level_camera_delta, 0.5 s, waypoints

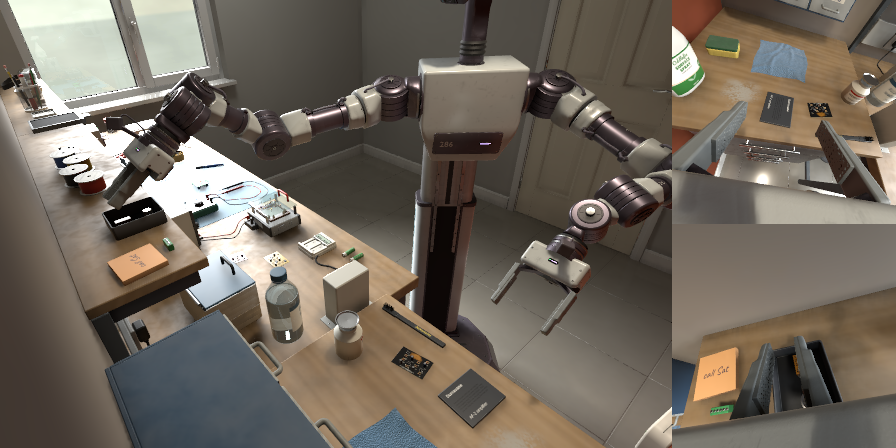R -446 349 653, -63 58 -52, -64 0 77, 27. L 325 573 554, -66 57 -49, -59 0 81, 94. Camera 775, -3 54 84, 100 5 0

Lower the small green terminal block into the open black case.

R598503442504500495525 L500501499
